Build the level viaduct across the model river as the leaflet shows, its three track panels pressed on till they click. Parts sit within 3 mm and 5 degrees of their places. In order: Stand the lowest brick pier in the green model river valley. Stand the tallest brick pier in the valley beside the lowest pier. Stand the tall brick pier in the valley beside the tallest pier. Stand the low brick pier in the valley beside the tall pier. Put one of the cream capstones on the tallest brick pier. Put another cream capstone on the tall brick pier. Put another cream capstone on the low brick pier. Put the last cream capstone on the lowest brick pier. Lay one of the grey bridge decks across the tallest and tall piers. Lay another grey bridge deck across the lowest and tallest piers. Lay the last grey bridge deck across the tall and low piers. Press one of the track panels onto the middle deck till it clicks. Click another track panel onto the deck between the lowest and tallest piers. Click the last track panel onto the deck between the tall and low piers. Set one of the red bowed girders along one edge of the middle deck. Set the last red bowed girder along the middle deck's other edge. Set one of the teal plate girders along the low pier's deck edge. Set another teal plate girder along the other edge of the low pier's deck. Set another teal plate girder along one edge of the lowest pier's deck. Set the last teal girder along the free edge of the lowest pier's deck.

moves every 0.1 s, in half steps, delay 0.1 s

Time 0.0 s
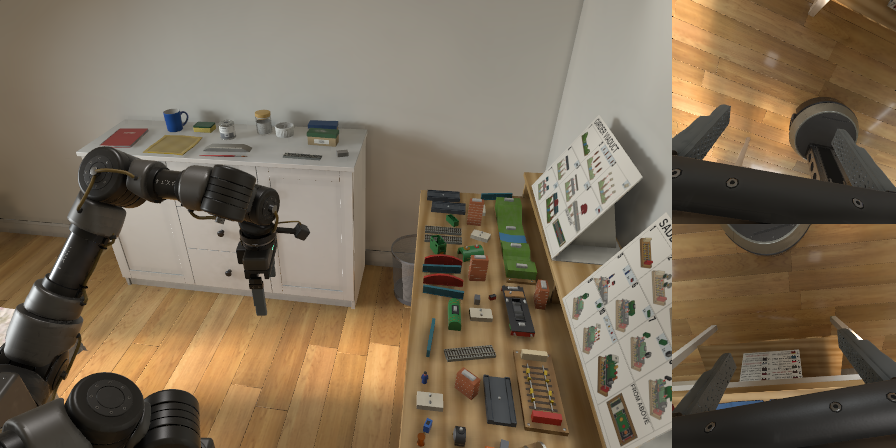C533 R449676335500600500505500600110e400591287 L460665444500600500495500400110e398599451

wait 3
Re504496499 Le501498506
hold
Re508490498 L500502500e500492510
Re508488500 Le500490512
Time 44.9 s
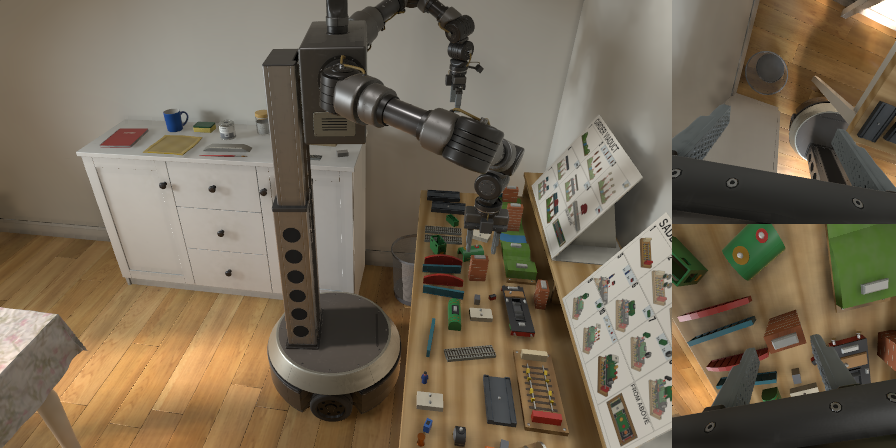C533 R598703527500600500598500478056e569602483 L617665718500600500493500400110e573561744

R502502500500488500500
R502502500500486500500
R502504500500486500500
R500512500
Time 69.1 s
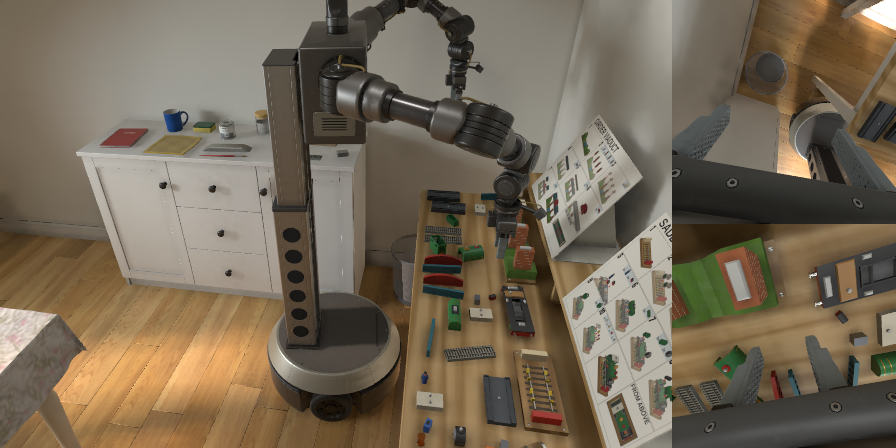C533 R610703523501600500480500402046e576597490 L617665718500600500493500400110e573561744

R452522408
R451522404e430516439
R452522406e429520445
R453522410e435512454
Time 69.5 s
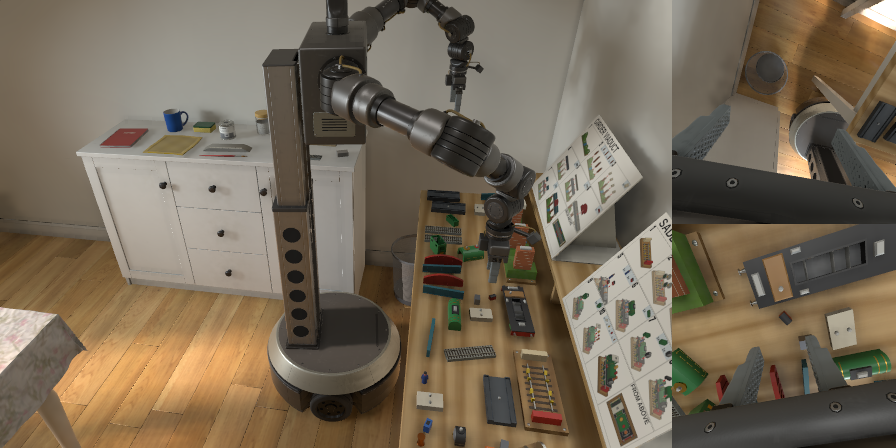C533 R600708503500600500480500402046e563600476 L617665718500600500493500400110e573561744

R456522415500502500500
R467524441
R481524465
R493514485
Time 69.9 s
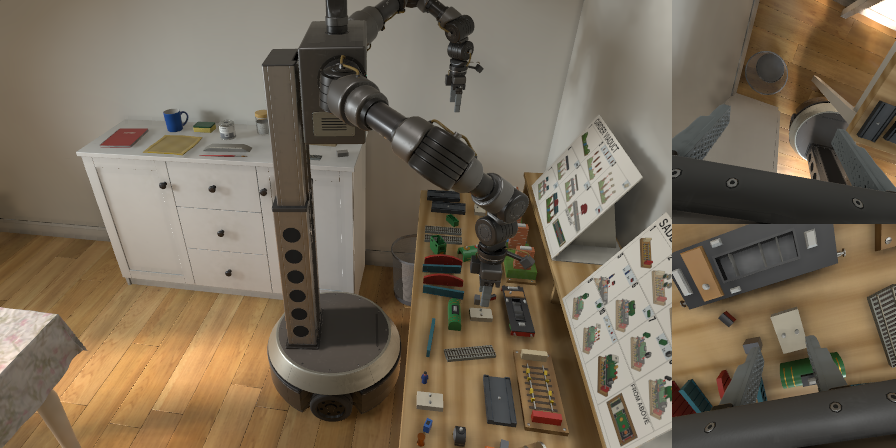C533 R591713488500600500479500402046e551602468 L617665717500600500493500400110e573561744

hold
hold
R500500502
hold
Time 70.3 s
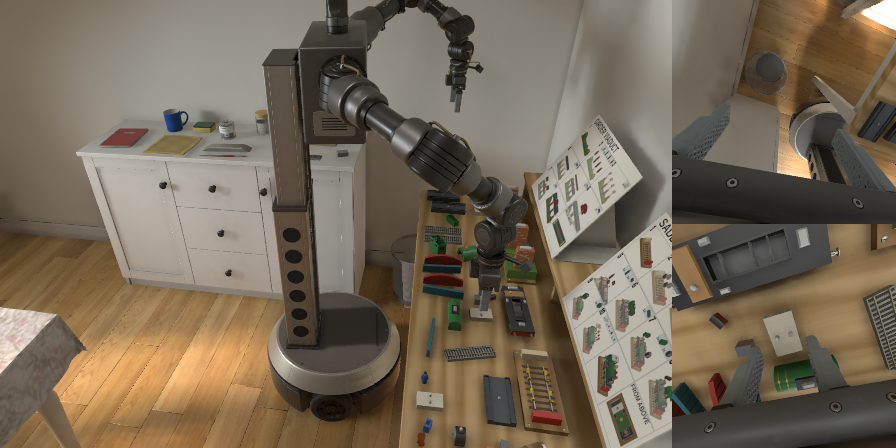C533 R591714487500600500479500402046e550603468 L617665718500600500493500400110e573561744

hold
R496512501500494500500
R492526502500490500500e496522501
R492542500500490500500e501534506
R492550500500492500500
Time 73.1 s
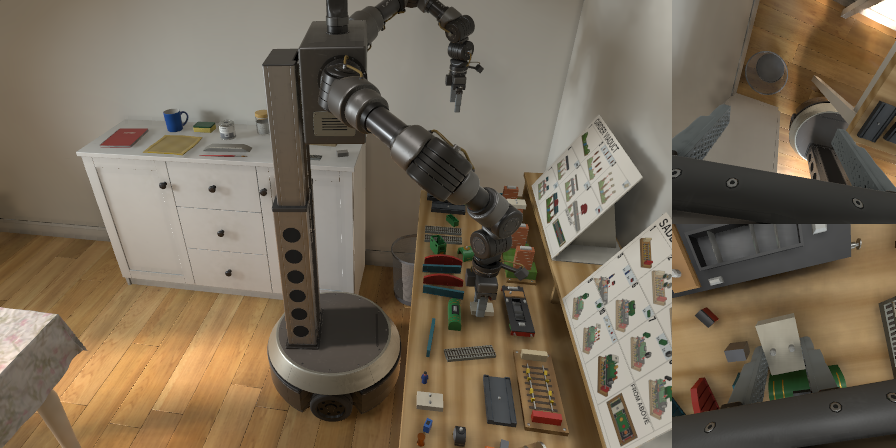C533 R590719488500600500487500401035e549607468 L617665717500600500493500400110e573561744

R544446575500502500500
R554462591
R554468593500502502500e574490552
R554470595500504502500e573484556
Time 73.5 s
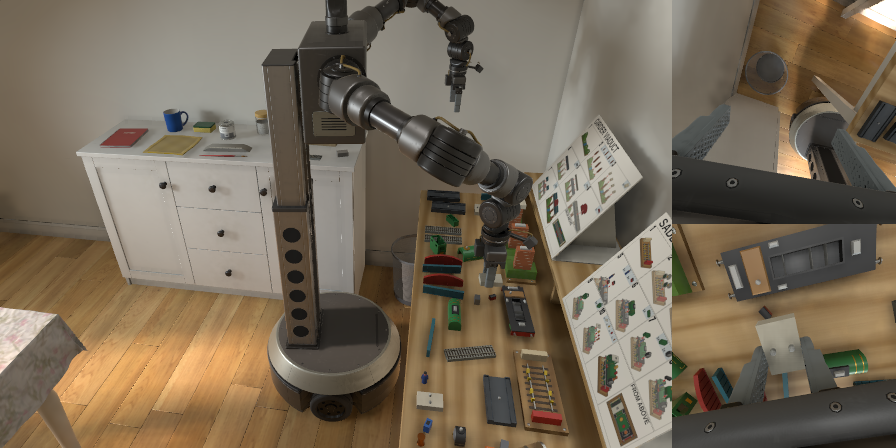C533 R598706502501600500486500401035e557602473 L617665718500600500493500400110e573561744

R552470593
R552472593500502500500
R552474593500502500500
R554478593
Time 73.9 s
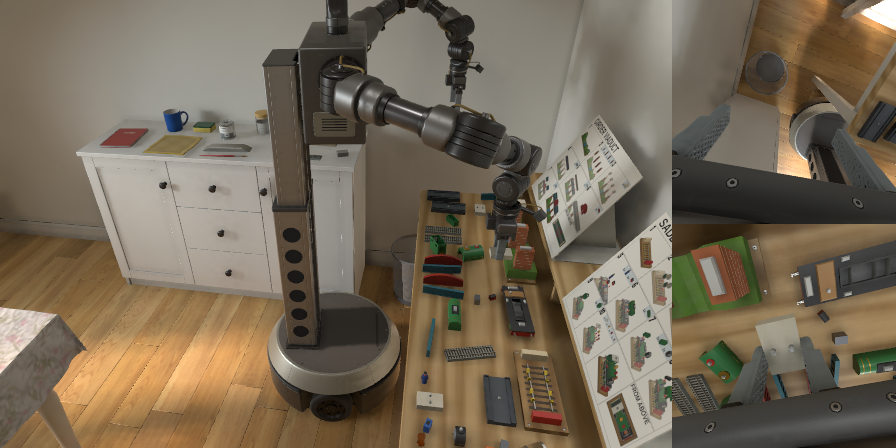C533 R609700522500600500484500401035e572600485 L617665718500600500493500400110e573561744

R556480594500502500500
R554482593
R549484588500502498500
R536488566500502498500
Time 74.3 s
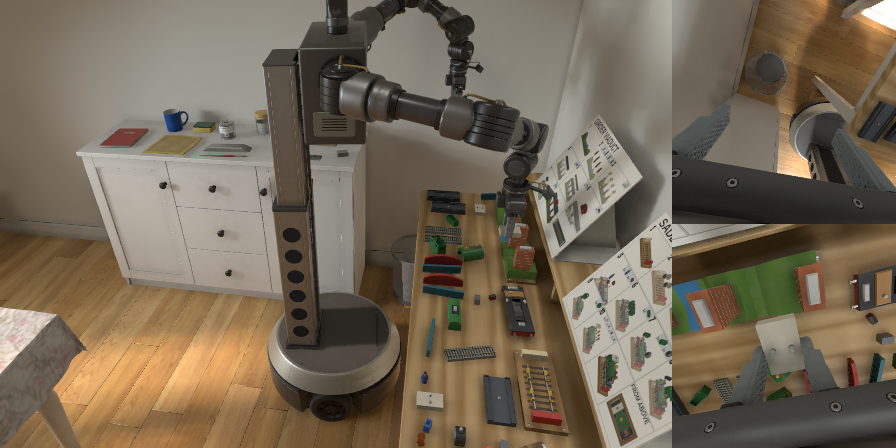C533 R621696542499600500482500402035e585599502 L617665718500600500493500400110e573561744

R525492542
R512496518
hold
hold
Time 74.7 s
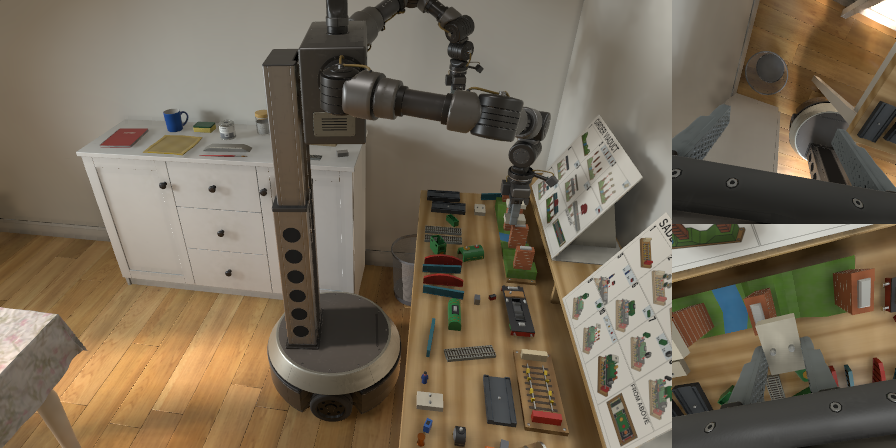C533 R627694553500600500481500402035e590599512 L617665718500600500493500400110e573561744

hold
R505502505
R514506509
R524514516
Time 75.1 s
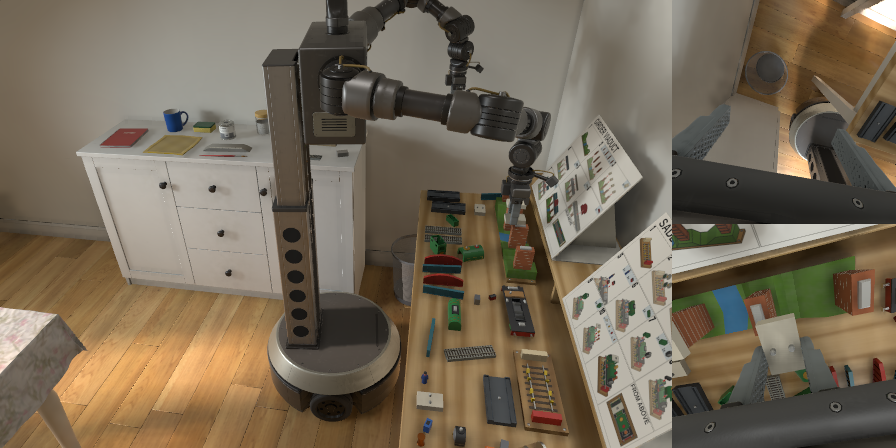C533 R627694553500600500481500402035e590599513 L617665718500600500493500400110e573561744

R530518518500502500500
R528514517
R519510510
R509512506
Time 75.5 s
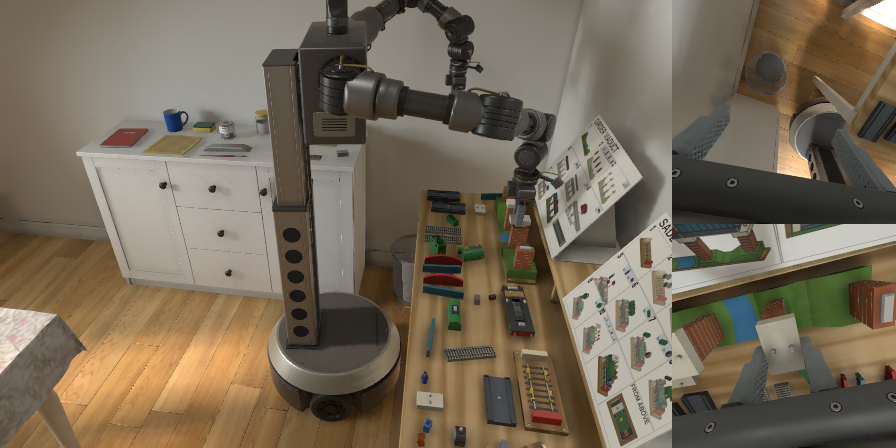C533 R633697556500600500480500402035e592601520 L617665718500600500493500400110e573561744

R502516502
R500514500
R500512498
R500510500
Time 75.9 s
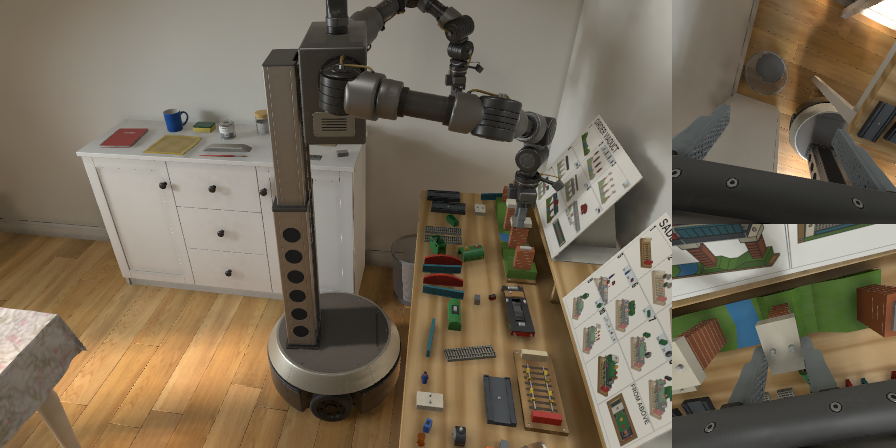C533 R634700557500600500480500402035e593604522 L617665718500600500493500400110e573561744

R498508500
R498504500
hold
R500504500
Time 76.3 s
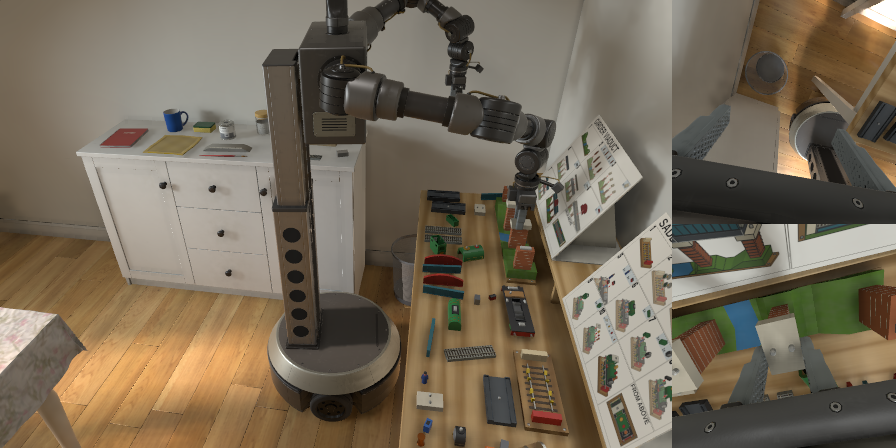C533 R634701557500600500480500402035e593604522 L617665718500600500493500400110e573561744

hold
R500504500500500500511
R500502500
hold
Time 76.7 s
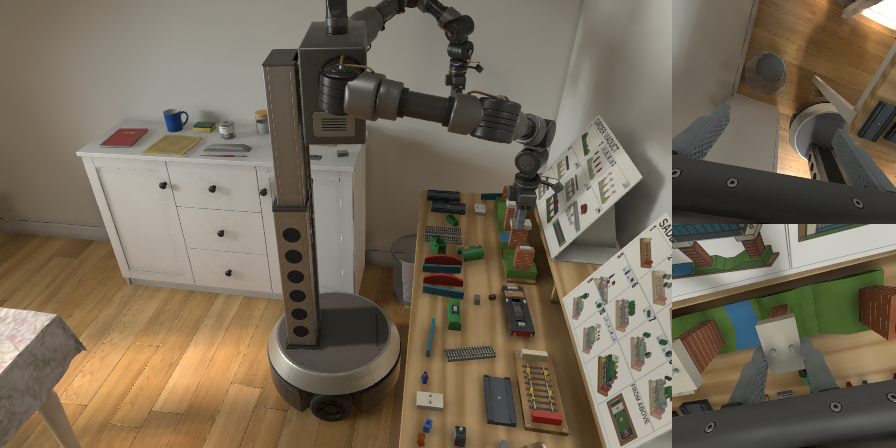C533 R634702557500600500480500402035e593604522 L617665718500600500493500400110e573561744

hold
hold
hold
R498498500
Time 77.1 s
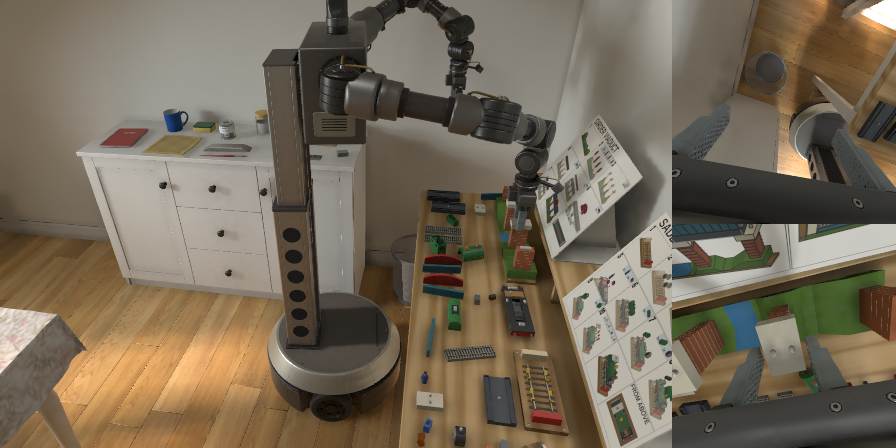C533 R634702557500600500480500402046e593605522 L617665718500600500493500400110e573561744

hold
hold
hold
R500484498e502482498
R497466495
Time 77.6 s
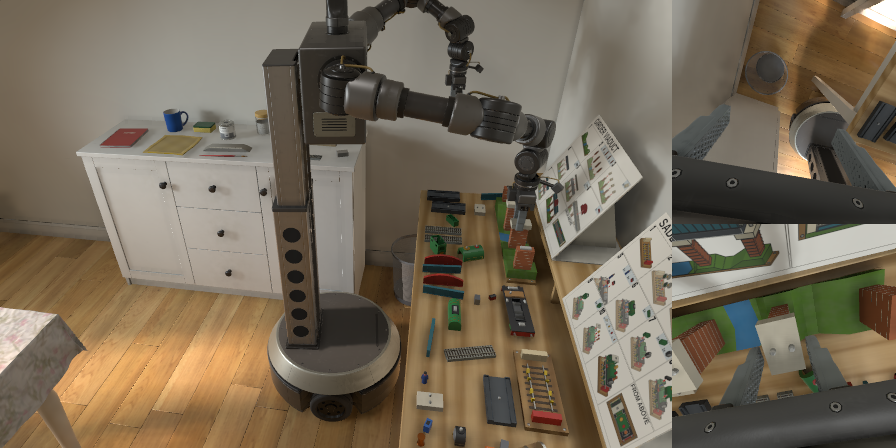C533 R634702557500600500480500402046e593605522 L617665718500600500493500400110e573561744

R483454475
R465454450
R452474424
R445500411
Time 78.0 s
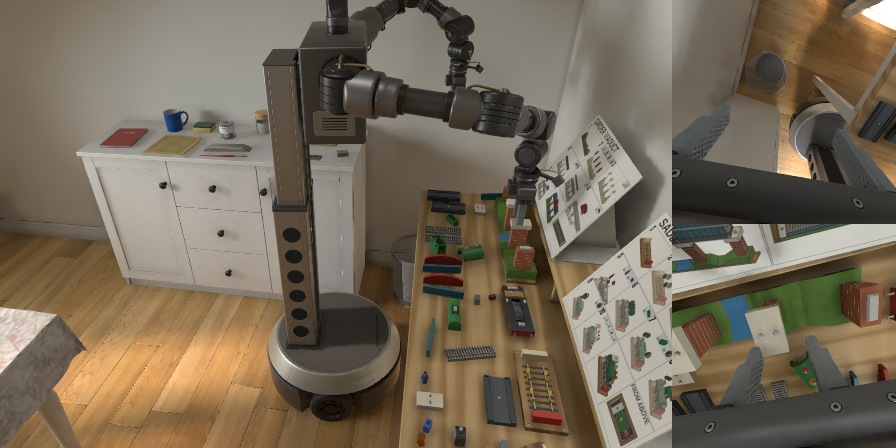C533 R629692550501600500480500402046e588597509 L617666718500600500493500400110e573561744

R440514408
R440516406500498502500
R440514410
R440514410
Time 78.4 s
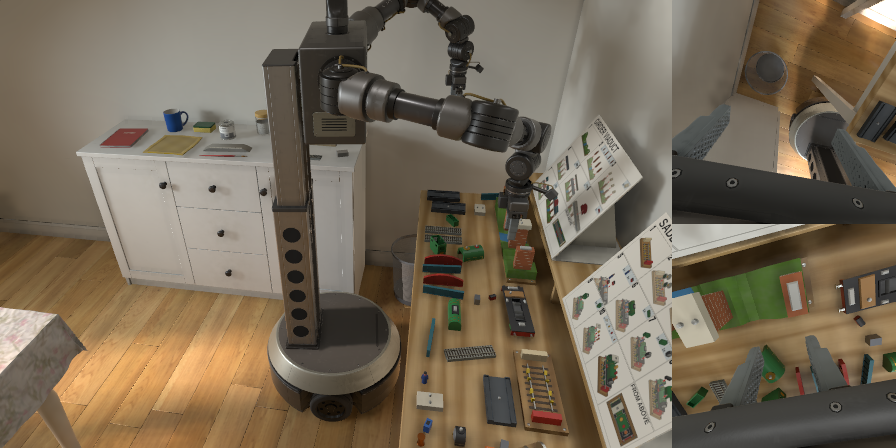C533 R619695532501600500481500402046e580598494 L617665717500600500493500400110e573561744

R440514406e434496428
R440514406
R440514408
R440516408
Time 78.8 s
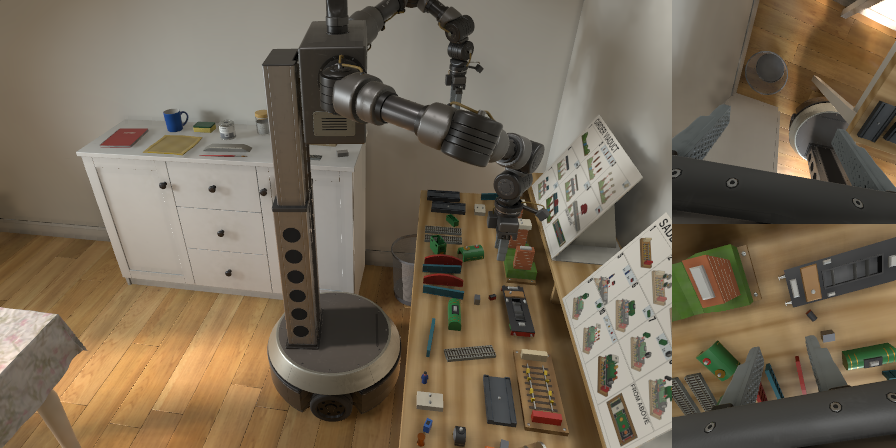C533 R606697513500600500481500402046e566597479 L617665718500600500493500400110e573561744

R440514408500498500500
R440514410
R440514410
R440514408
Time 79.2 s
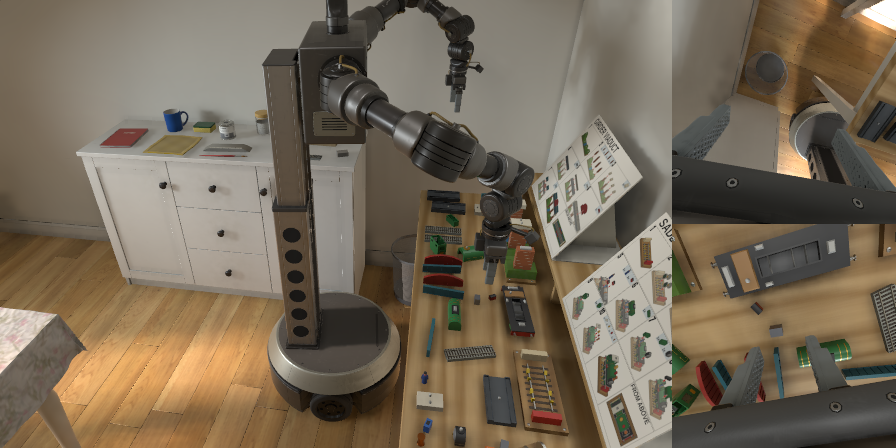C533 R593701493500600500482500402046e549598467 L617665718500600500493500400110e573561744

R440514408
R440514408
R442514408e432494477
R442514410e437496482
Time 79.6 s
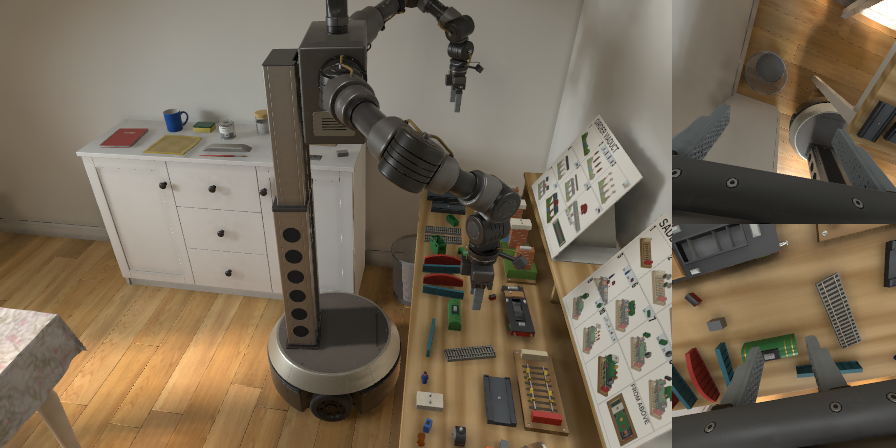C533 R580704474500600500482500402046e532599460 L617665718500600500493500400110e573561744

R442512410500498500500e440500486
R440512410e445500489
R440514408e456496493
R440516408e462502496
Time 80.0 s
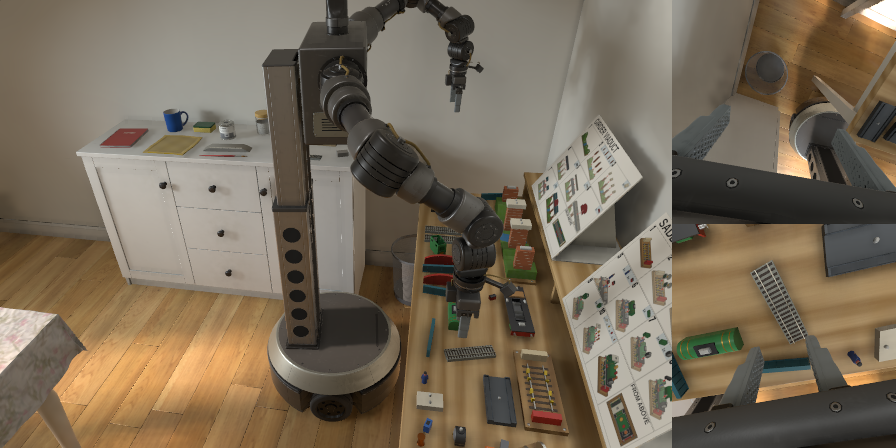C533 R568707454500600500483500401046e520598457 L617665718500600500493500400110e573561745

R440514408e467508497
R440514408
R442514410
R446516417
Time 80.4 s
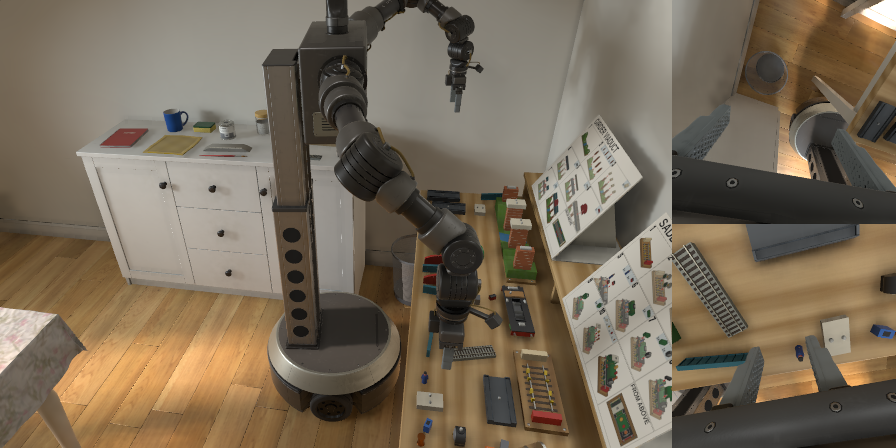C533 R555710435500600501483501401046e513599456 L617665718500600500493500400110e573561744

R461518441
R479520466498498498500
R493514485
hold
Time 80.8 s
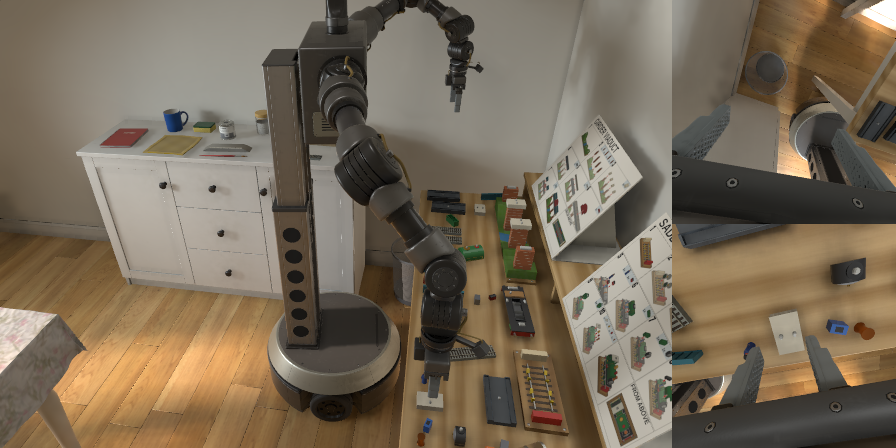C533 R546714421500600500484500401046e514602456 L617665717500600500493500400110e573561744

hold
hold
R498500500500500500496
R498504500
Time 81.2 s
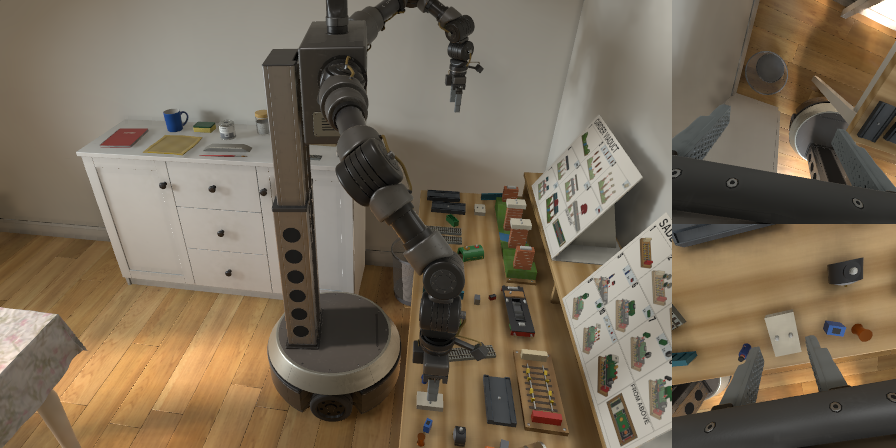C533 R546714421500600500484500401046e514602456 L617665718500600500493500400110e573561744

R498514500
R500526500500502500500
R502540500
R502550502
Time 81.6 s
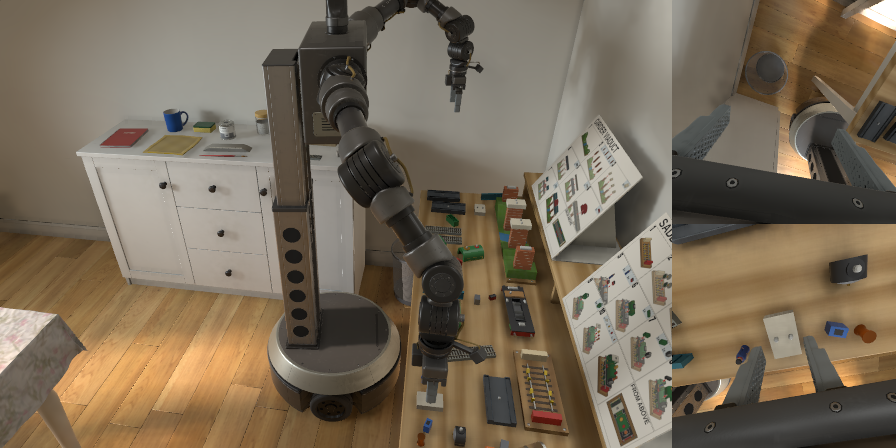C533 R546717421500600500483500401042e516604457 L617665718500600500493500400110e573561744

R500542500500500502500
R498528500
R498514500
hold
